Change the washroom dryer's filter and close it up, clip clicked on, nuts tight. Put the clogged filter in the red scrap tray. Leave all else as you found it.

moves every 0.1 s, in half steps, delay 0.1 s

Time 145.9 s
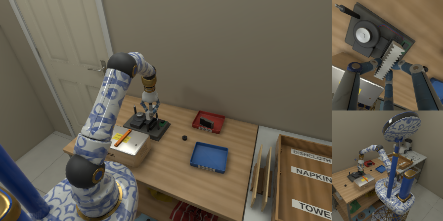C536 R470672478495600504589506455021t500476647i511511643m488511644e461567406

R501544499
R500532497
R501518499
R500506500
hold
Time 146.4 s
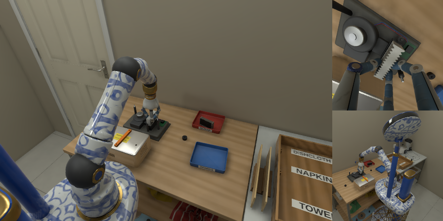C536 R470681478494600504589507455021t500476647i511511643m488511644e463572409

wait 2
R500502500500502503500
R500506500498502504500
R500508500
R499506499
R499504499
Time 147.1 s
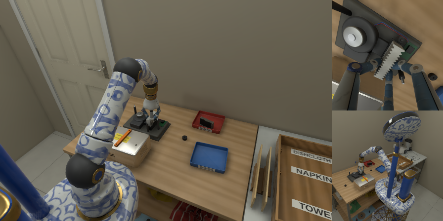C536 R470682478493600503589508455021t500476647i511511643m488511644e464573409

R500506500
R500508500
R500510500
hold
hold
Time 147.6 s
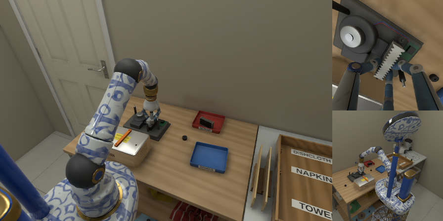C536 R470684478493600503589508455021t500476647i511511643m489511644e464574410

hold
R500510500
R500520500
R500522500
R500518500
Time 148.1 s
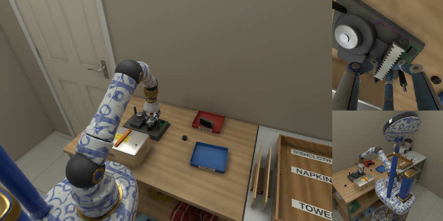C536 R470687478493600503589508455021t500476647i511511643m489511644e464575411

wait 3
Rt500512495i496494497m505493496
Rt500507497i501497500m500496499
Rt500498499i510502502m490502502
Rt500492500i516506503m484506503
Rt500491500i517506503m483506503
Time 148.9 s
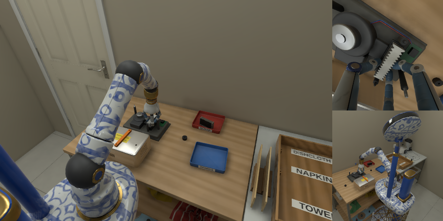C536 R470689478493600504589508455027t500475646i515512644m485512644e465576412

Rt500492500i514504502m486504502
Rt500497500i507502501m490503501
R500500500i502500500m496501500
Rm501500500
R500498500
R500492500i499500500
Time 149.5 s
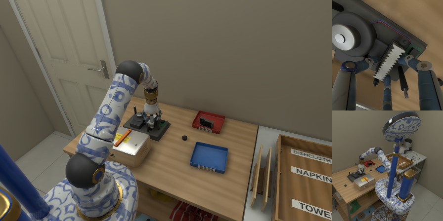C536 R470689478493600504589508455053t500467646i530517646m469517646e465576412

R500468500
R499440499t500502500i498499500m502499500
R500418497t500504500i496498500m504498500
R496408493t500501500i499499500m501499500
R480416475499500499500t500503499i496497499m505497499
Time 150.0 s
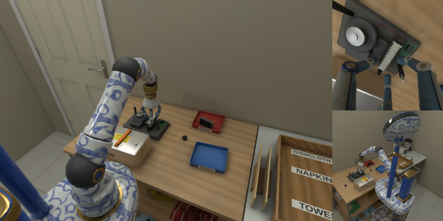C536 R470678478493600504589508455048t500468646i528516646m472516647e463570408

R461434454497500497500t500502500i499499500m502499500
R445464437496500496500t500503499i497498499m504498499e469446452
R438488427t500506498i492496497m508496497
R437500422497500497500t500501500i499500500m501499500
R435500421497500497500t500503500i496498499m505497499
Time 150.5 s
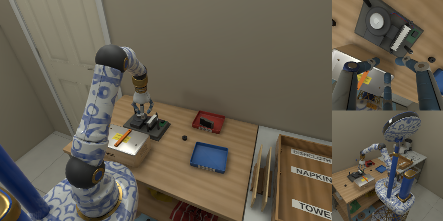C536 R460664465496600503589505454037t500473645i523513645m478513645e455556396

R435500421497500497500t500497502i504502502m495503502
R438500424496500498500
R441502430496500498500t500497501
R449504438497500497500
R461516454497500497500
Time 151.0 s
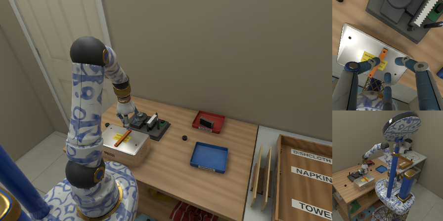C536 R443664445498600502589502454040t500472647i524514646m476514646e445546384

R474528469
R488524487497500500500
R496512496
hold
hold
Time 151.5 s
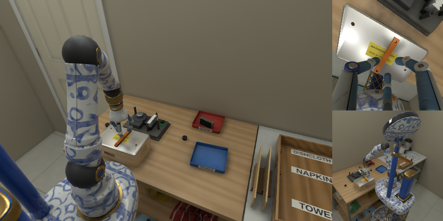C536 R437669438500600500589500454042t500471647i525514646m475515646e442546383

hold
R497522500500502500500t500501500i499500500m501499500
R494542500t500507498i493496498m508495498
R494544500t500502500i499499500m502499500
R499534499t500505498i494497498m506496498
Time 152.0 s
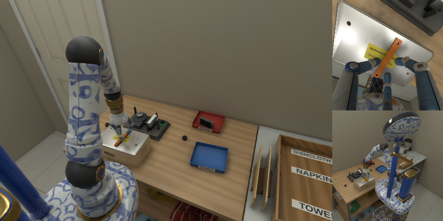C536 R437674438500600500589500454034t500475646i522513645m478512646e442547386

R500518497t500499501i501501501m498501501
R500506500i501501501
Rt500498501
Rt500502501i499499501m501499501
Rt500508500i494496500m507496500
Rt500512500i490494500m511494500
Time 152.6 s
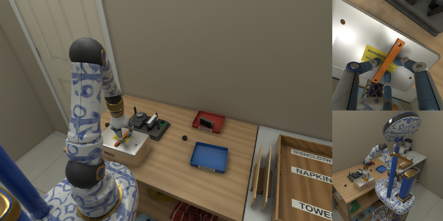C536 R437678438500600500589500454035t500475647i522513646m478513647e442549390

Rt500509500i492495500m508496500
Rt500506497i493496496m507496496
Rt500513492i485490490m515490489
Rt500521486i478485482m522484482
Ri483486487m517486487
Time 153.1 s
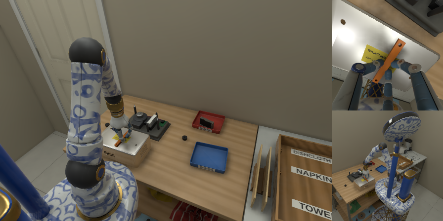C536 R437678438500600500589500454015t500482647i511509645m489509645e442549390

Rt500523487i489486491m511485491
Rt500522489i490485492m510484492
Ri491484492m509484492
hold
Rt500523488i491484491m508483491
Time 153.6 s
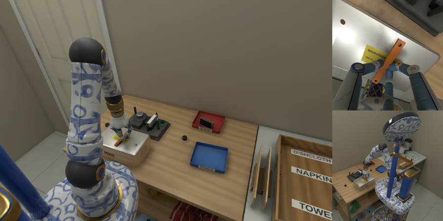C536 R437678438500600500589500454010t500482646i506508643m494508643e442549390

R500494500
R501474501t500523487i493484491m507483491
R505454506t500522488i485488488m515487488
R522448526501500501500
R542454551
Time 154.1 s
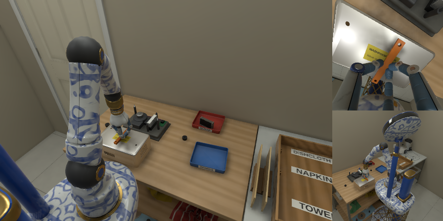C536 R437673439500600500589500454009t500481646i506508643m494508643e442547386

R561472572500500503500e537518523
R569490584503500503500e546532542
R573500588503500503500
R573500588
R573500588504500502500
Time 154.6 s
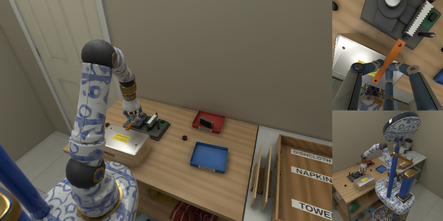C536 R452666457498600501589503454009t500482646i506508642m494508643e451552393

R571500586504498502500
R565508576
R552520566503500500500
R534538542504500502500
R516550520
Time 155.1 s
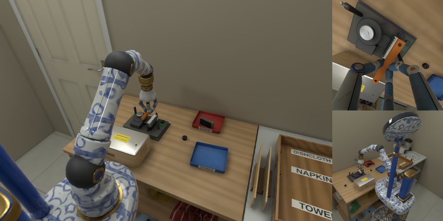C536 R469668478496600502589504454009t500482646i506508642m494508643e460566406

R504546507e514524515
R500536503
R500520500
hold
hold
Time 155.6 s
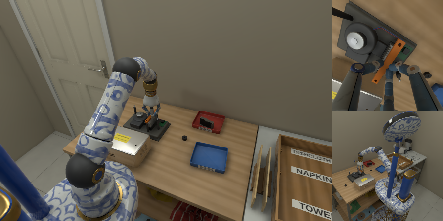C536 R471678480495600503589506455009t500482646i506508642m494508643e463573410

hold
R500504500
R499510499499500501500
R499510499
R500506500
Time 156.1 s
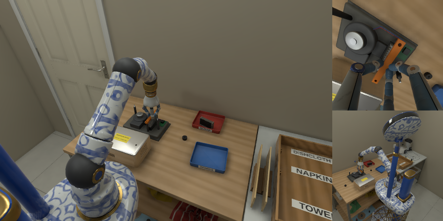C536 R471680480495600503589506455009t500482646i506508642m494508643e463573410

R500506500
R500508500
R500510500
R500508500
R500504500
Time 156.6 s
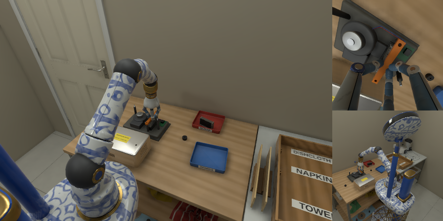C536 R471682480495600503589506455009t500482646i506508642m494508643e463574411

hold
hold
R500508500
R500512500
R500514500
R500516500
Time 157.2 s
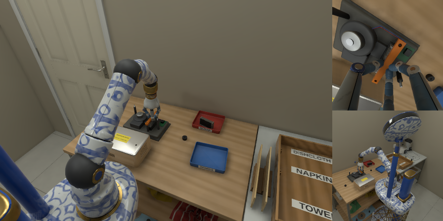C536 R471682480495600503589506455009t500482646i506508642m494508642e463575411

R500520500
R500520500
R500520500499500501500
hold
hold
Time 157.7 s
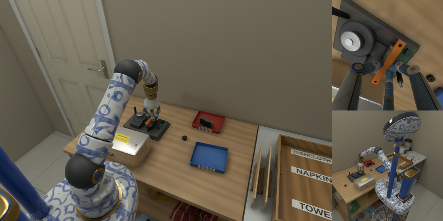C536 R471683480494600503589507455009t500482646i505509642m495509642e464575411

R500516500
R500510500
R500506500
R500502500
R500498500
R500496500
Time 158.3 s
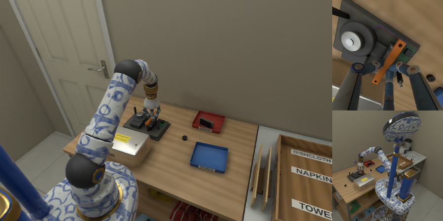C536 R471682480494600503589507455009t500483646i505509642m495509643e464575411

R500496500i486486488
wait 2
R501496499t500511495i493493494m508493494
Rt500501500i499500500m501500500
Rt500499500i501501500m499501500
R500496500t500499500i501501500m499501500
Rt500499499i501501499m498501499
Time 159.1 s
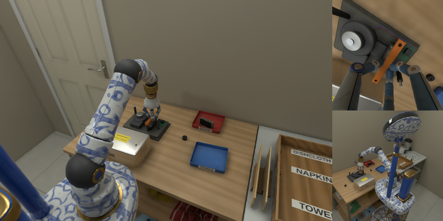C536 R471682480494600503589506455014t500480647i507510643m493510643e463575411

Rt500498499i502501500m498501500
Rt500491500i511504502m489504502
Rt500490500i514504503m486504503
Rt500494501i513503503m487503503
Ri509501502m491502502
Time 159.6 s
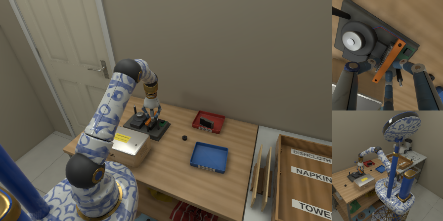C536 R471682480494600503589506455033t500471646i518514645m482514645e463574411

Ri505501501m495501501
hold
hold
Ri501500500m499500500
R500484500500498500500
R500456497500494500500
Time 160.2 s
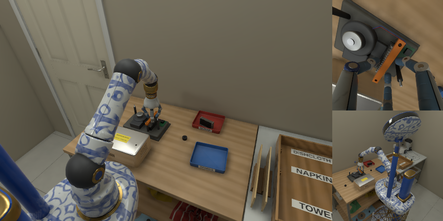C536 R471682480494600503589506455041t500471647i524515646m476515647e463574411

R498438491503486500500t500495500i505503500m495502500
R491438481504474502500t500489500i510505500m490505500
R483450470504466502500t500484500i514508500m486508500
R474466456503464503500t500483500i516509500m484509500
R467482446504464504500t500482500i516509500m484509500e506462454
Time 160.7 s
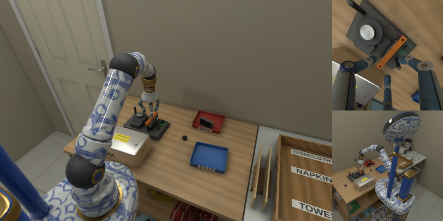C536 R469669477493600504595508471061t500461647i533519646m467519647e463566404

R467494443506464503500t500482500i516509500m484510500e506466454
R467500443506464503500t500482500i516510500m484510500e503468456
R464500440504464502500t500482500i517510500m484510500e500470459
R464500440504466502500t500482500i517510500m484509500
R467500441506466503500t500483498i516509498m484509498
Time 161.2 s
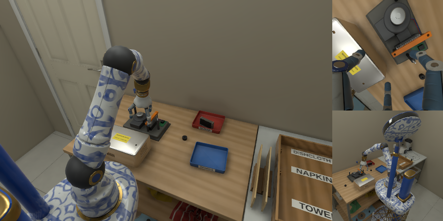C536 R460666462490599507599510504117t500433647i557533647m443533647e463556392

R466500442506464503500t500484495i515509495m484509495
R466500442507464502500t500483491i515508491m485509491
R466500442507464502500t500482488i516509488m484509488
R467500441506464500500t500481486i517510487m483510487
R468504445506466500500t500485488i514508489m485508489
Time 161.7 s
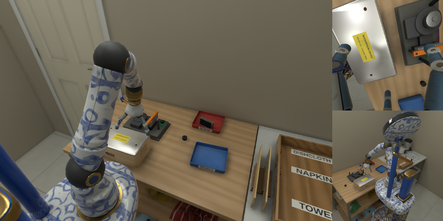C536 R451666447486599509593510536142t500405639i581547639m419547640e461549381

R470510449507468502500t500492493
R479512462504474502500t500497497
R491506481i503502498
hold
hold
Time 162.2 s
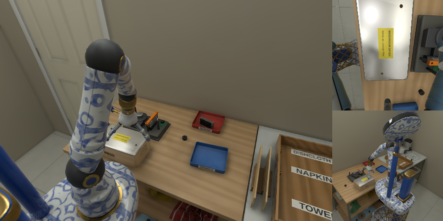C536 R445668436483598511581508558142t500391627i594554630m405555629e459546374

hold
R497526500500498500500
R496552498
R499564499500498500500
R499562499500498500500
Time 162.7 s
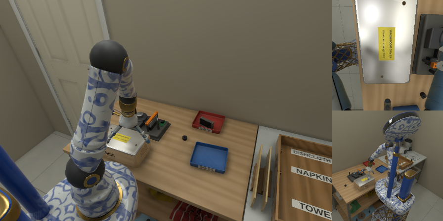C536 R444673436483598510581508558142t500391627i596555629m404555629e461549378

R499556499
R499550499
R499538499
R499528499
R500516500
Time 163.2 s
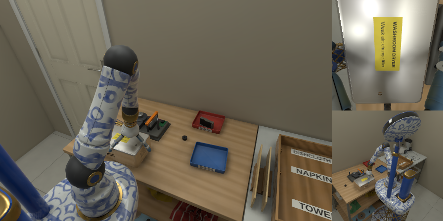C536 R444688435483598509580509559142t500391627i596555629m404555629e465556389

hold
hold
R500500500
hold
hold
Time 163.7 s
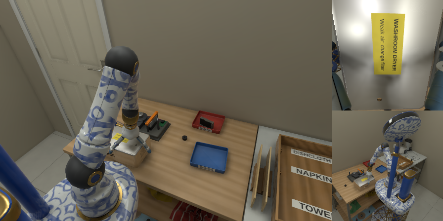C536 R444690435483598510580508559142t500391627i596555629m404555629e465557391

R503498503501502501500
R503498506500502503500
hold
hold
hold
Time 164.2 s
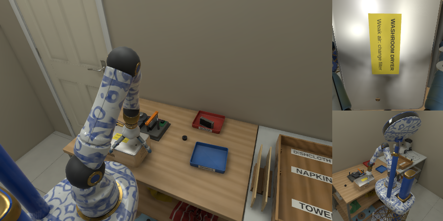C536 R444690436482598510581509558142t500391627i596555629m404555629e466557391

Rt500506505i494496504m506497504
Rt500511509i489493508m511494508
Rt500511509i489494507m511494507
Rt500497497i490495507m510494507
Rt500508505i494496504m504497503
Rt500525512i474484513m523487511
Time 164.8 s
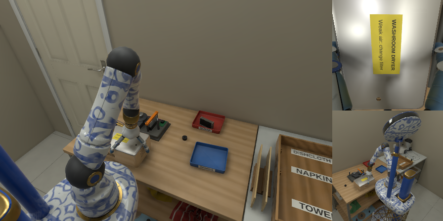C536 R444689436482598510581509559142t500396632i586550635m415549636e466557391

Rt500543517i453472514m544475513
Rt500546515i446466512m550471511
R500504503t500544513i448461510m539476506
Rt500543512i451456510m537478505
Rt501541512i454455510m536479505
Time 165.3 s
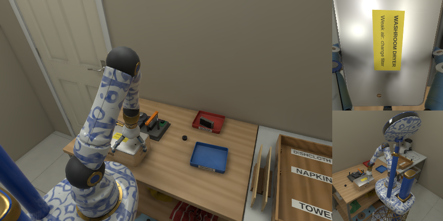C536 R444689436482598510580509559142t500404636i578553637m430541644e466557390

Rt501541512i455454510m536480505
Rt501542512i455453510m535481505
Rt501543512i455451509m534482505
hold
Rt501543512i455449509m532484505
hold
Rt501544512i455448508m530486505
Rt501544512i455447508m529487505
Rt501545512m527487505
Rt501545512i455445507m526488505
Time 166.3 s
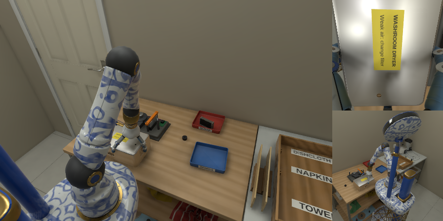C536 R444689436482598510581509558142t500403635i579551637m430541644e466557391

Rt501545512m525489505
R497502500499500501500t501545513m524489505
Rt501546513
R497500500t502546513i454446507m523490505
R499498499t502547513m522490505
R499494501t502547513m521490505
R500492500t502547512i453446507m520490504
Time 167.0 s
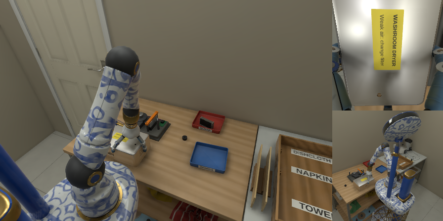C536 R444689436482598510581509558142t500403635i580551637m431541644e465557390

R500488500t502547512
R499486499t502548512i452446507
R500486500t502548512
R500488500t502548512
R500488500t502548512
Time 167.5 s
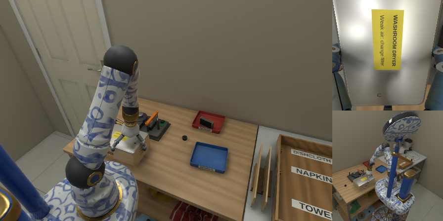C536 R444687436483598509581509558142t500403635i579551637m431541644e465555389

R500488500t503548512
Rt503549512
Rt503549512
R501496499501500504500t503549512i451446507
Rt503549512m519489505
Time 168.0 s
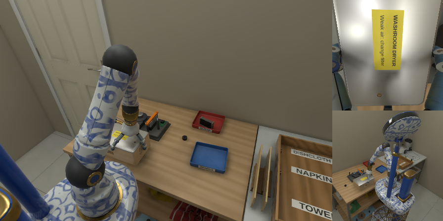C536 R444685436483598509581509558142t500404635i579551637m431542644e464555388

Rt503549513
R497498500t503549513
Rt503550512
Rt503550512
R501496499t503550512
Rt503549512
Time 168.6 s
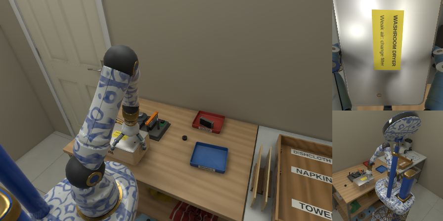C536 R444685436482598509581509558142t500403635i579551637m430541644e465555388

R500488500t503549512
R500480500t503550512
R500470500t503550512e501488477
R499462499t503549512e498486472
R500452497t503549512e493482463
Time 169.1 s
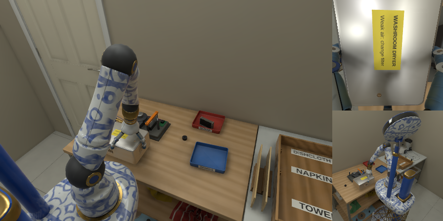C536 R444682436482598509581509558142t500404635i579551637m430541644e465553385

R500448497t503549512e490480460
R500442500t503549512e488478460
R500440500t503549512e485478460
R500438500t503549512e482480460
R500438500t503549512e478482461
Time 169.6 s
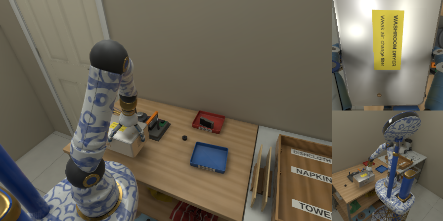C536 R444669436482598510581509558142t500404635i579551637m430541644e460547375

R501440501t503549512e475484466
R504442507t503549512e477486472
R512448519t503549512e489494485
R520456531t503549512e504502499
R527472541501502501500t503549512e522512515
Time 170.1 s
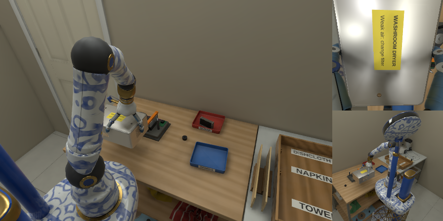C536 R445654438482598510581509558142t500404636i579552637m430541644e454543367

R529484547t503549512
R529494549t503549512
R530496551t503549512
R532496549t503549512
R531496548t503549512
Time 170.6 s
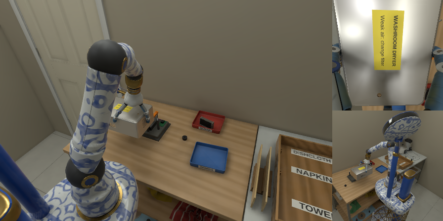C536 R453651450482598509581509557142t500404636i579552637m430541644e462547374

R529496549504502502500t503549512
R529496549t503549512
R531496548t503549512
R531496548t503549512m519490505
R531496548t503549512
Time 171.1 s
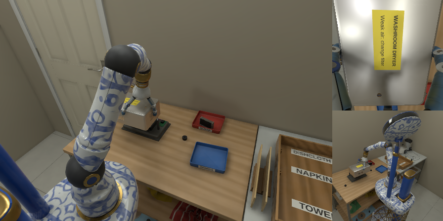C536 R461651463482598510582509557142t500404636i579552637m430541644e468554383

R529494549503502503500t503549512
R529494549t503549512e520534533
R529498547t503549512e520536533
R525512542t503549512e517536533
R523526534503502500500t503549512e516534529
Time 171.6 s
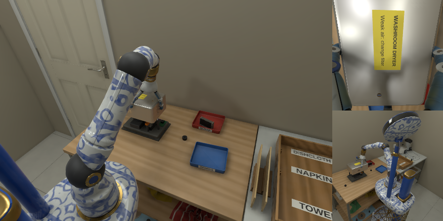C536 R469651476481598510582510556142t500404636i579552637m430541644e473563393

R513542520t503549512e513528520
R507550507t503549512e514522515
R500552500t503549512e512520510
R499554499t503549512e512520510
R499552499t503549512e511520512
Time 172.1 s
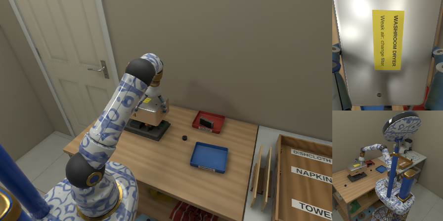C536 R472663481482598510583509556142t500404636i579552637m430541644e476570399

R499548499t503548512e509520510
R499540499t503549512e511520509
R501532499t503549512e510516507
R501522499t503549512e507510505
R500516497t503548512e506508503
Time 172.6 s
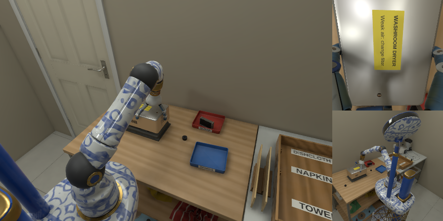C536 R472676481482598511582509556142t500404636i579552637m430541644e478576402

R499506499t503548512e506506500
R500500500t503549512e504504499
Rt503549512e504502499
Rt503549512
Rt503548512
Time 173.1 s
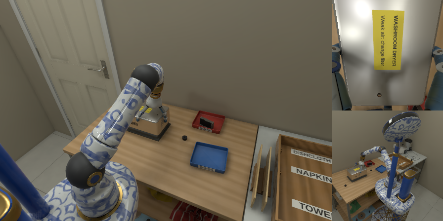C536 R472679481482598511582509556142t500404636i579552637m430541644e478577403

Rt503548512
Rt503549512
R499498499t503549512
R497502497t503549512
R497504497503498503500t503548512
R499502499t504548512
R501502499t504549512
R501502499t504549512
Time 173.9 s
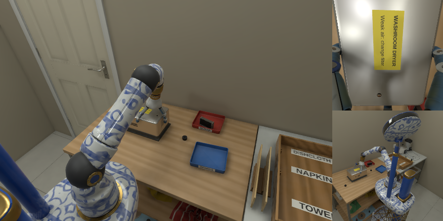C536 R471680481482598511582509557142t500404636i579552637m430541644e479578403

R500504497t504548511
R499506499t504548512
R500506500t504548512
R500506500t504548512
R501506499t504549512
